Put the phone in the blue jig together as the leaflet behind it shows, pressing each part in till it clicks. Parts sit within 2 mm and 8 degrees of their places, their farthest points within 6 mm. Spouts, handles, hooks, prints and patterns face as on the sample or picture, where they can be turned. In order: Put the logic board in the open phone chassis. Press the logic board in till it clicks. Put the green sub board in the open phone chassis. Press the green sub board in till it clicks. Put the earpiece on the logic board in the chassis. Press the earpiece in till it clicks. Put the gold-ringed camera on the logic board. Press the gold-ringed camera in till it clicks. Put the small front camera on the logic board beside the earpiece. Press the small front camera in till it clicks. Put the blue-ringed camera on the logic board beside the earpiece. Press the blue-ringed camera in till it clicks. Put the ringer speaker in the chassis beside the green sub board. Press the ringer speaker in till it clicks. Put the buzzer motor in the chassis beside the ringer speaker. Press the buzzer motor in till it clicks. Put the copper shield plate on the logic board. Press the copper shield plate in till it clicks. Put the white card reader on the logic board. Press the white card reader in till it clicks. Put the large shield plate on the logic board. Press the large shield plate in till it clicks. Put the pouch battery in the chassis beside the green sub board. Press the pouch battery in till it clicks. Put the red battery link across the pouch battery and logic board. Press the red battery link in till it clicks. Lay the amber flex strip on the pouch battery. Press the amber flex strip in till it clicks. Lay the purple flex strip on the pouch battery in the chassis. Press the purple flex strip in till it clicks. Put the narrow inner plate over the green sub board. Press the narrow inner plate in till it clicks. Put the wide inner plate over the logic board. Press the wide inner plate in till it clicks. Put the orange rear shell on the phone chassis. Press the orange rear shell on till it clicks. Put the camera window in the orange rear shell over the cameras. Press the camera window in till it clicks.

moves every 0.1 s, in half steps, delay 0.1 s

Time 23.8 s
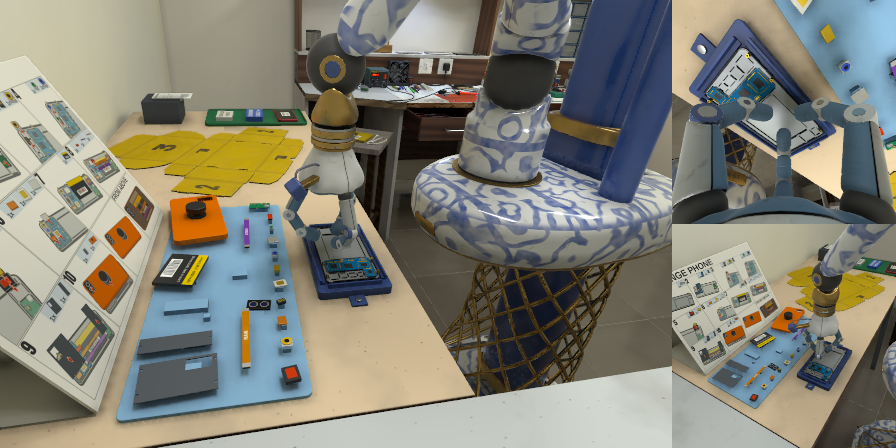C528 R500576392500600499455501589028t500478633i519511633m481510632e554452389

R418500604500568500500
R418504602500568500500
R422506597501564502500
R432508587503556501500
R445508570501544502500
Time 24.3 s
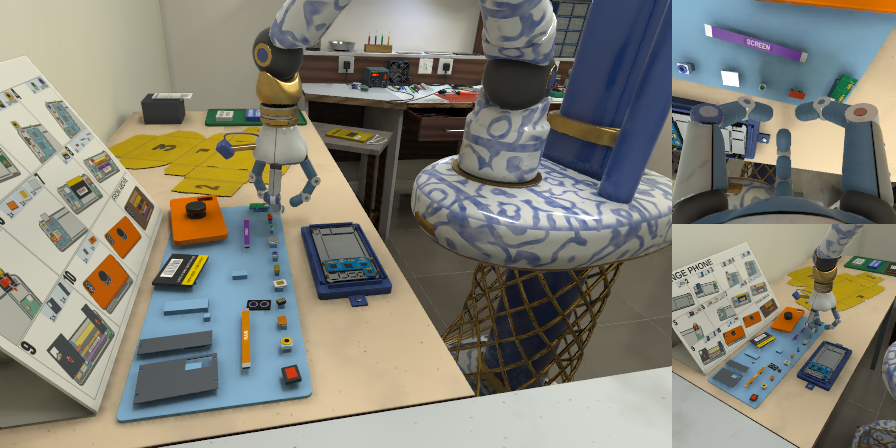C528 R479576419500600499514501599028t500478632i519511633m481511633e535461392

R461510548501532502500
R481512525501518502500
R494512508
R500508500
Re498506494
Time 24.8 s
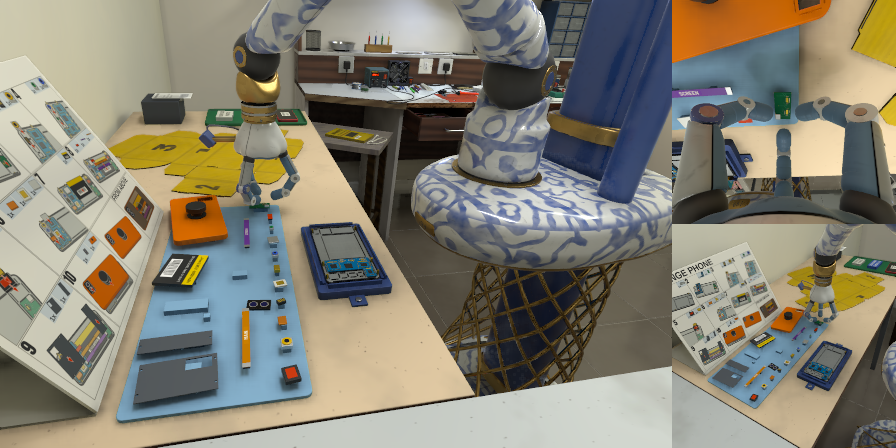C528 R471579430500600499539501592028t500478632i519511633m481511633e525467395

hold
hold
R500500500
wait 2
R499502498
R499506498
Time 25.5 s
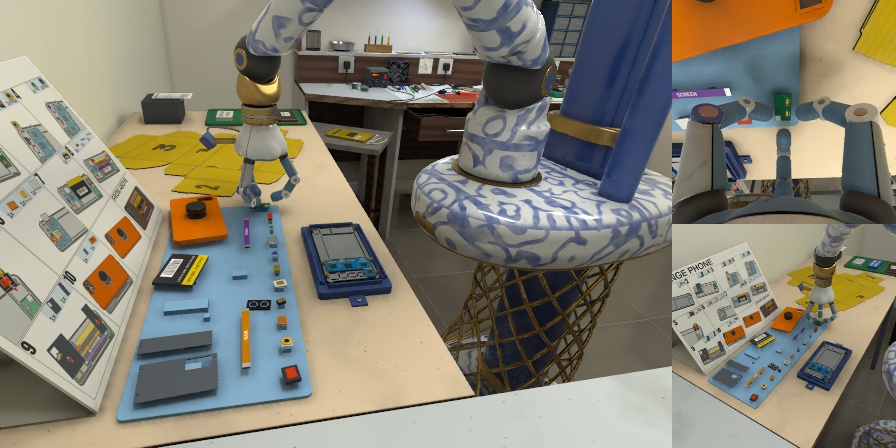C528 R471580430499600499538501592028t500478632i519511633m481511633e525468394

R501508497501500497500
R502508499
R500508500500500500500
R500510500
R500508500
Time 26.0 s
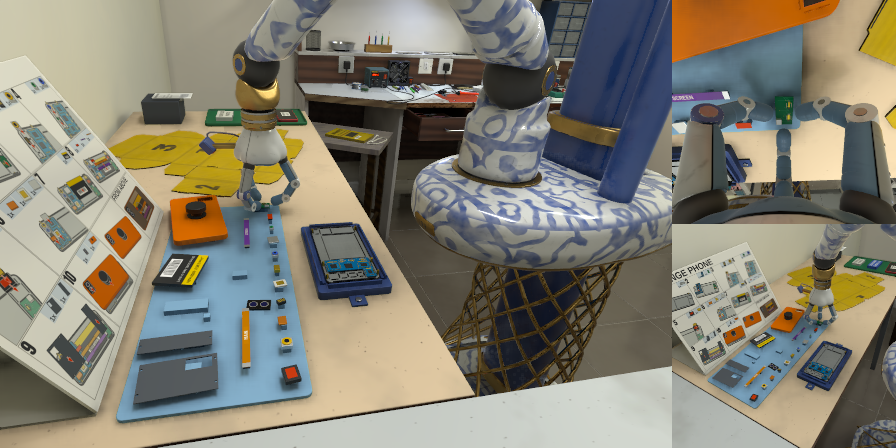C528 R471582430500600500538500592028t500478632i519511633m481511633e524469393

hold
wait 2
Rt500505500i495497500m504498500
hold
Rt500505500i495497500m504498500
Rt500499500i499500499m504498500
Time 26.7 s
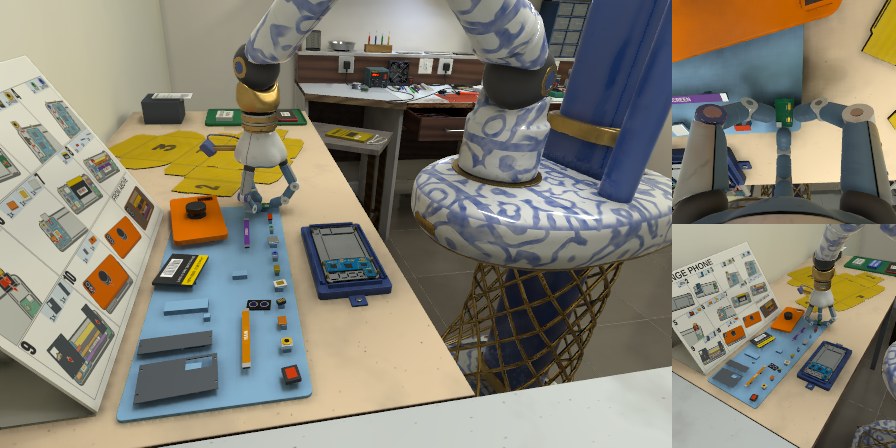C528 R471583430500600500538500592022t500482633i516509633m483509633e523470393

Rm504498500
Rt500501499i496498498m502499499
Rt500503498i495497497m503498497
hold
Rt500503499i497497499m502499499
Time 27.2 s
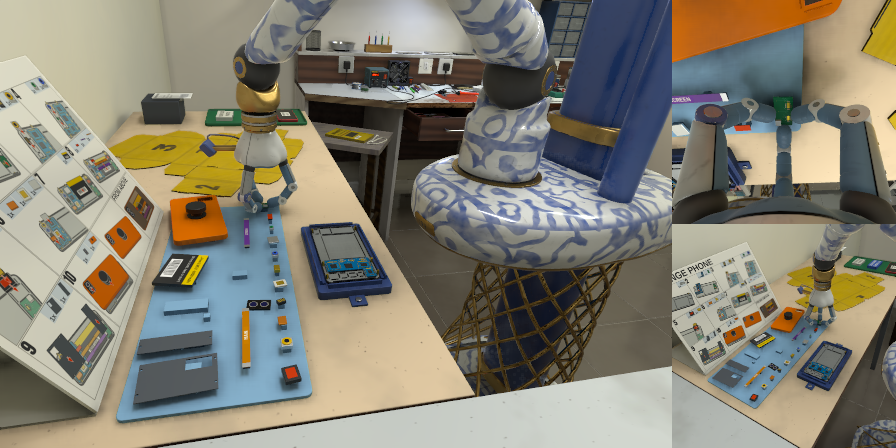C528 R471583430500600500538500592018t500481632i514509632m487508632e523470393

hold
Ri497497498
hold
Rm501500499
R500496500
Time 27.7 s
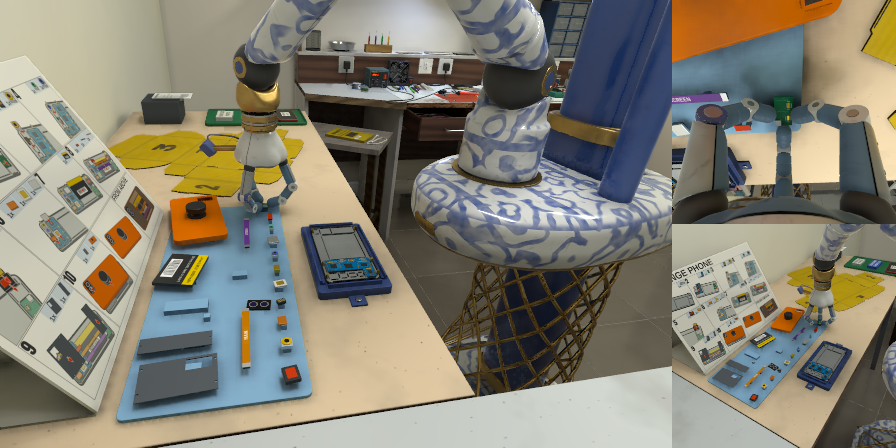C528 R471583430500600500538500592018t500482633i514509633m487508632e523470393

R502490499500496500500
R505486496500488500500
R510486492500476500500
R517488488500454500500
R527490485500432500500
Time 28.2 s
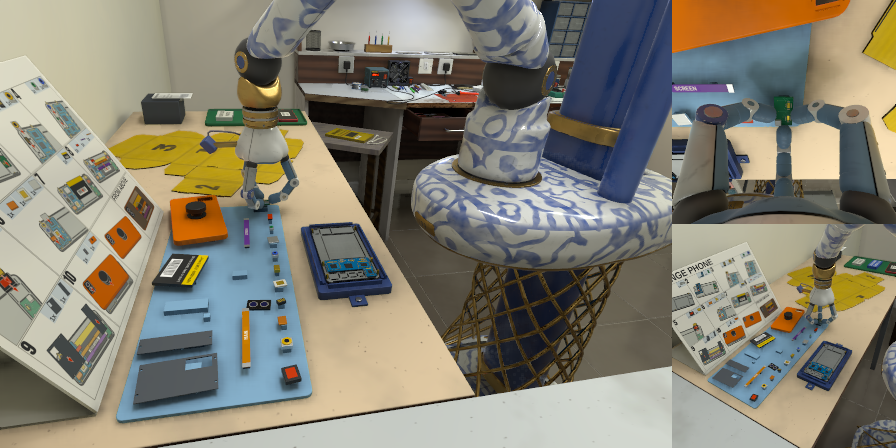C528 R472580429500600500530500595018t500482633i514509633m487508632e525467394

R531492479500416500500
R536494476500406500500t500503498m502499499
R538494475499400498500e528466520
R539492477499398498500i496496497
R539494477500396500500
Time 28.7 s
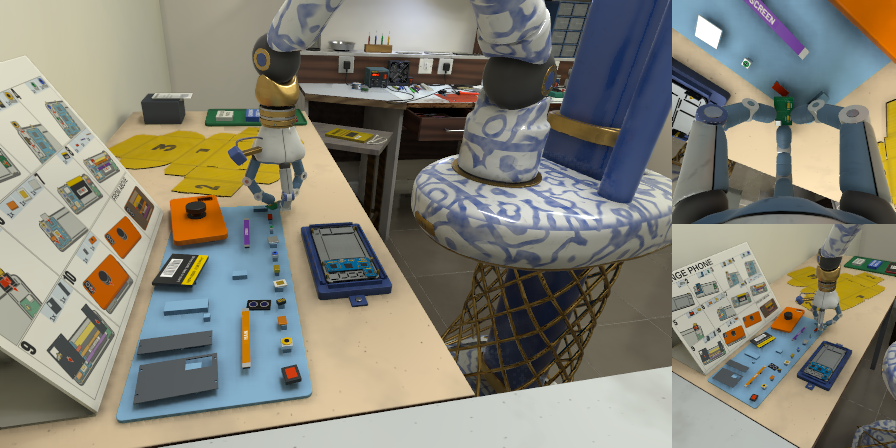C528 R480578423500600500455500589018t500482633i514509633m487508632e532458399

R540494474500398500500
R540494474501398497500
R538496475501398497500
R538498475499398498500
R540498474497398499500
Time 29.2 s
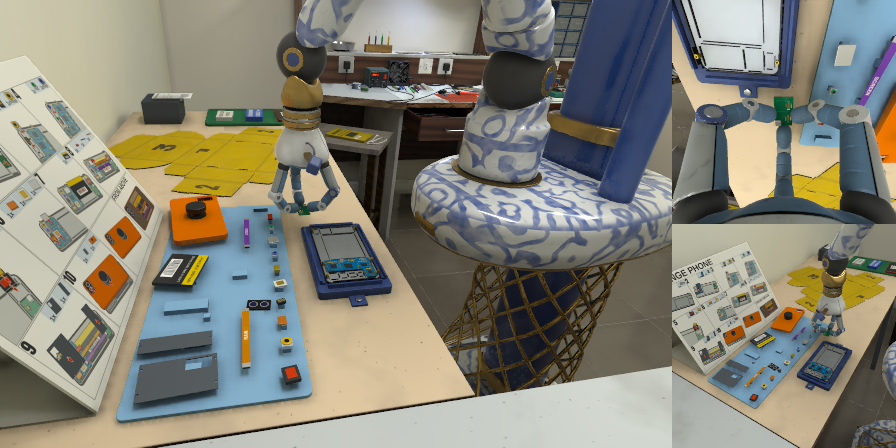C528 R489577417500600501403500525018t500482633i514509633m487508632e539450406

R540498474500398500500
R538498475500398500500
R536498476499402498500e517488513
R535500478499408498500
R532502481499422498500
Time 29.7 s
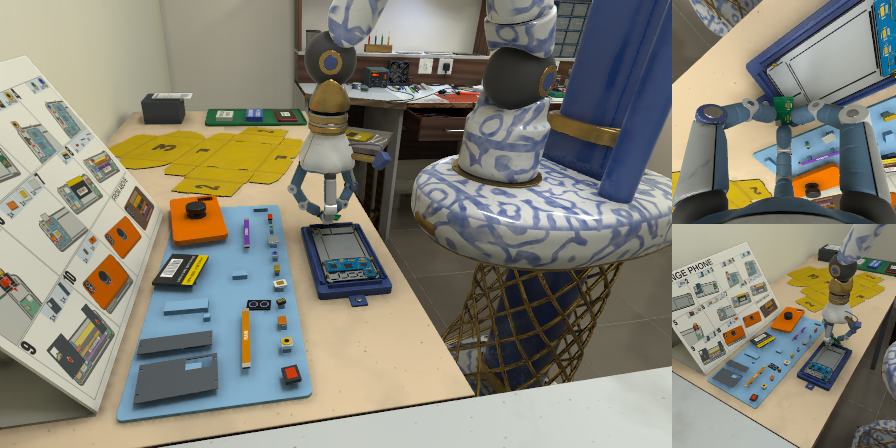C528 R500577410499600500429500430018t500482633i514509633m487508632e545445412

R523502486499442498500
R514506491499464498500
R505510496500484500500
R502510499i497496497m501500500
hold
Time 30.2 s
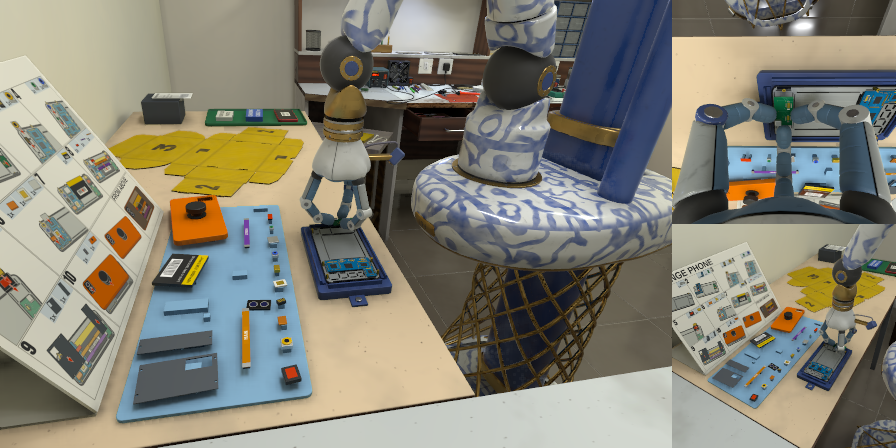C528 R506578406500600500469500405018t500482633i514509633m487508632e545445414

hold
hold
hold
hold
R498500501498498507500
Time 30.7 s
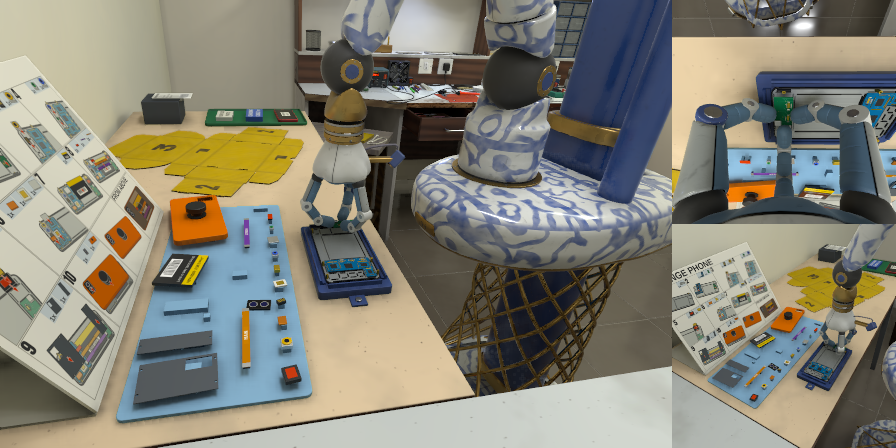C528 R506579406500600500468500405018t500482633i514509632m487508632e545445414

R498502501498498513500
R500506500499498511500
R502508499
R500508500
R498506501t500502499i498497499
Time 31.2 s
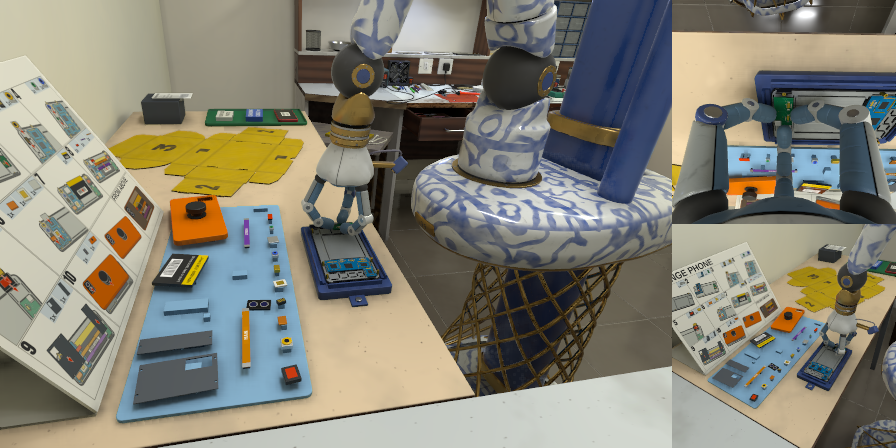C528 R506580406494600500470498405018t500482633i514509632m487508632e545445414

R500504500t500501500i499499500
Rt500499500i501500500m499500500
Rt500498500i501501500m498501500
Rt500497500i502501500
Rt500497500i503502500m497502500
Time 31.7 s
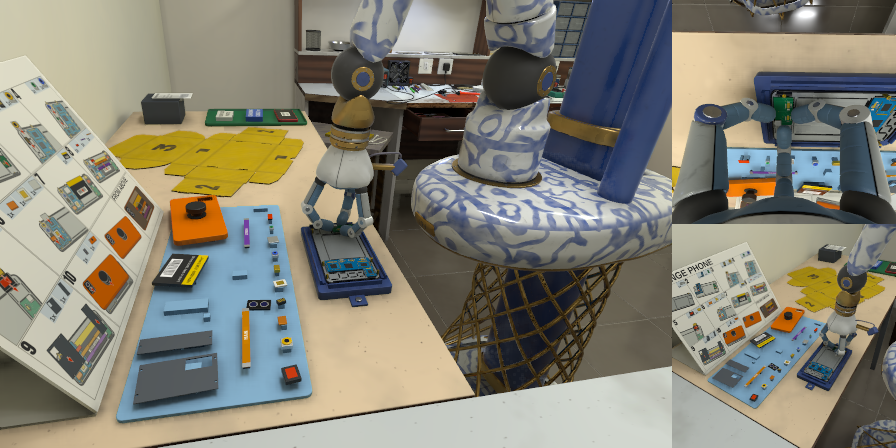C528 R506581406493600500470498405020t500481633i515510633m486508632e545445413

Rt500497500
hold
Rt500498500
R500494500
R500488500t500499501
Rt500501501m499501500
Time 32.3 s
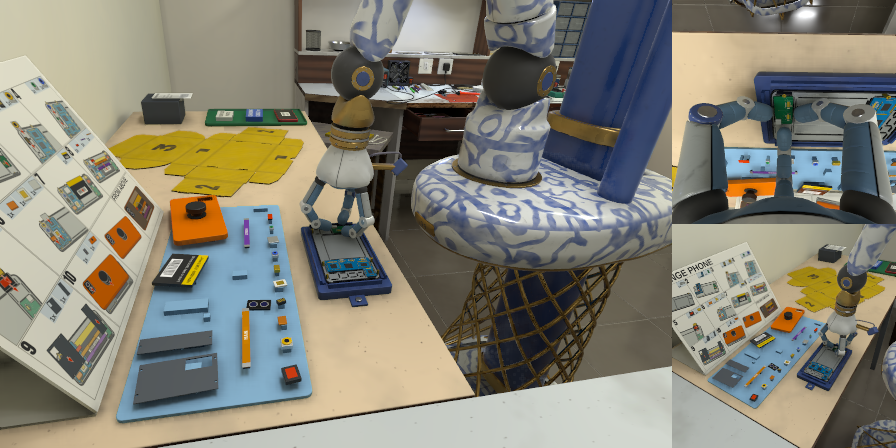C528 R506580406494600500470498405026t500477632i517511633m483510632e545445414

Rt500502500i501500500
hold
Ri501499500m499500500
Rt500503500i498498500m502498500
Rt500505500i496497500m504497500
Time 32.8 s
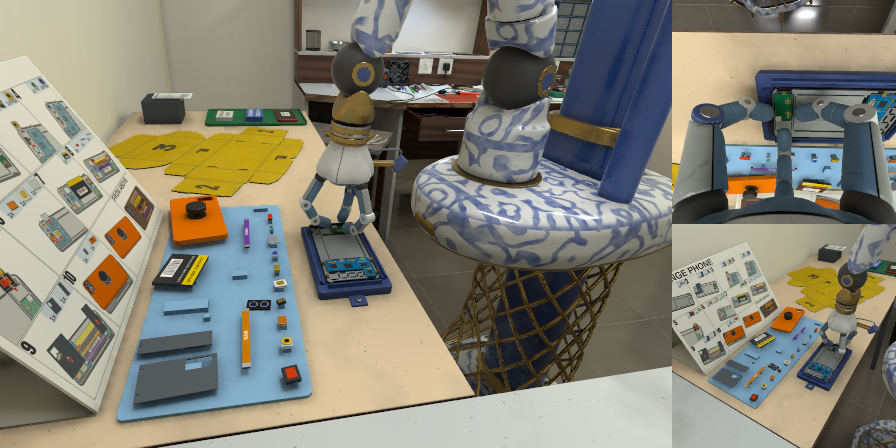C528 R506579406493600500470498405027t500479633i518511633m482511632e546444414

R503498501499500498500t500505500i496497500
R503498503499500496500t500504500i495497500m504498500
R503500503499500496500t500504500i495497500m504498500
R504500501501500496500t500504500i495498500m504498500
R504500501t500504500i495497500m504497500
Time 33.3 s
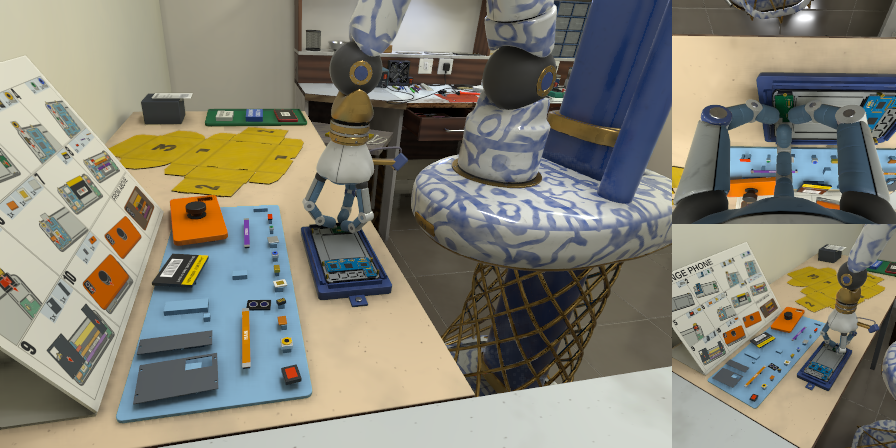C528 R506579407496600499470498405012t500486633i512506633m488507633e546444415

R505500503501500496500t500505500i495497500m504497500
Rt500505500i495497500m504497500
R503500503499500496500t500505500i495497500m505498500
Ri499499499m503499500
R503504501t500503498i495497496m504498497
